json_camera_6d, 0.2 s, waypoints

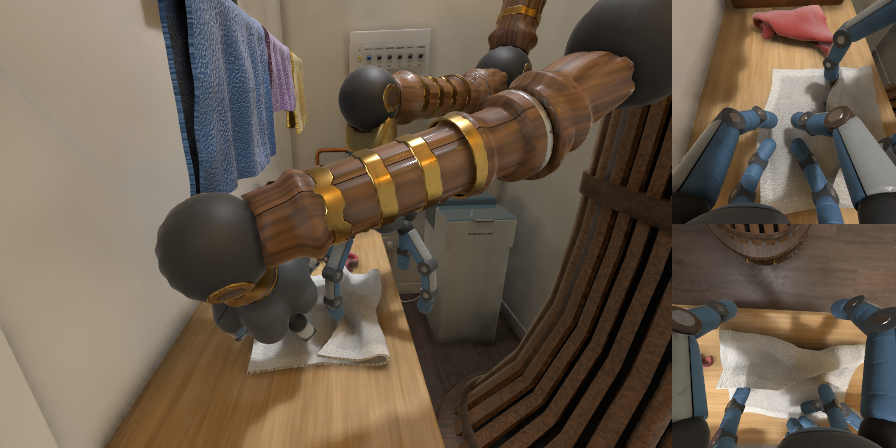R 62 96 553, 6 93 36, -67 31 -67, 160, tips 0 -90 179, 90 0 179, 0 90 179, -89 0 179. L -84 118 519, 2 36 93, 71 -66 24, 37, tips 0 26 179, 26 0 179, -1 -31 181, -29 -2 180. Base. Camera 1202, -3 -93 -36
{"right": {"position": [0.062, 0.096, 0.553], "rotation": [0.738, 0.199, -0.644, -0.672, 0.306, -0.675], "gripper": 0.160, "thumb": [0.000, -0.090, 0.179], "index": [0.090, 0.000, 0.179], "middle": [0.000, 0.090, 0.179], "ring": [-0.089, 0.000, 0.179]}, "left": {"position": [-0.084, 0.118, 0.519], "rotation": [-0.703, -0.658, 0.269, 0.711, -0.663, 0.235], "gripper": 0.037, "thumb": [0.000, 0.026, 0.179], "index": [0.026, 0.000, 0.179], "middle": [-0.001, -0.031, 0.181], "ring": [-0.029, -0.002, 0.180]}, "base": [0.000, 0.000, 0.000]}

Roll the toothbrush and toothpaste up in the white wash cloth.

{"right": {"position": [0.062, 0.085, 0.554], "rotation": [0.743, 0.203, -0.638, -0.665, 0.331, -0.670], "gripper": 0.153, "thumb": [0.000, -0.087, 0.179], "index": [0.086, 0.000, 0.179], "middle": [0.000, 0.085, 0.179], "ring": [-0.084, 0.000, 0.179]}, "left": {"position": [-0.074, 0.116, 0.497], "rotation": [-0.712, -0.645, 0.276, 0.701, -0.674, 0.232], "gripper": 0.035, "thumb": [0.000, 0.027, 0.179], "index": [0.028, 0.000, 0.179], "middle": [0.000, -0.027, 0.179], "ring": [-0.028, 0.000, 0.178]}, "base": [0.000, 0.000, 0.000]}
